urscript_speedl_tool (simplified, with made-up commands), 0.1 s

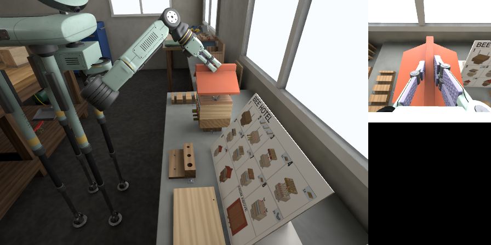R 120 247 800, 73 68 4, 5 1 -100, 20. Base. Camera 568, -1 56 83, 100 2 0

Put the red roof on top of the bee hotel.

speedl(in_tool([-0.027, 0.005, 0.033, 0.00, 0.00, 0.00]), a=5)
rq_move(255)
set_base([0.000, 0.000, 0.00])
